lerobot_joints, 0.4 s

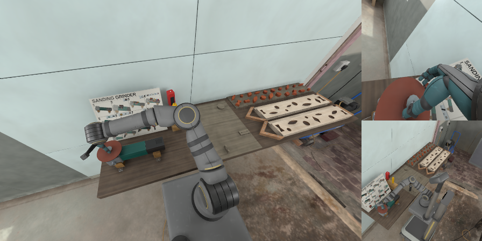R joints -2 59 81 91 90 -61 -119, 391 423 145, 0 0 -100, 79 62 -1, 65, tips 13 -10 103, 18 68 106, 3 68 105. Torso joints 586. Base. Camera 10 133 675, 63 -17 -76, -27 -96 0
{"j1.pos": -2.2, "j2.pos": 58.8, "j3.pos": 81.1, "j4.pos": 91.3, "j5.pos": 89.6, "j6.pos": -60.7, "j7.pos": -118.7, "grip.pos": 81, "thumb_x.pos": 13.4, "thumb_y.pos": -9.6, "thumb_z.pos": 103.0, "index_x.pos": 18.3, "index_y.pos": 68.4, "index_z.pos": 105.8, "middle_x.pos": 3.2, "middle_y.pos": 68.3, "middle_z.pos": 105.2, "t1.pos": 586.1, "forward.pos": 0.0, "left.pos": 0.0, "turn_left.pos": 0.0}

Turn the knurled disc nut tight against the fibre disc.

{"j1.pos": -3.3, "j2.pos": 59.0, "j3.pos": 80.6, "j4.pos": 89.9, "j5.pos": 88.9, "j6.pos": -60.6, "j7.pos": -118.2, "grip.pos": 33, "thumb_x.pos": 19.0, "thumb_y.pos": 24.0, "thumb_z.pos": 100.8, "index_x.pos": 18.3, "index_y.pos": 68.6, "index_z.pos": 105.8, "middle_x.pos": 3.2, "middle_y.pos": 68.3, "middle_z.pos": 105.2, "t1.pos": 586.0, "forward.pos": 0.6, "left.pos": 0.9, "turn_left.pos": 0.0}
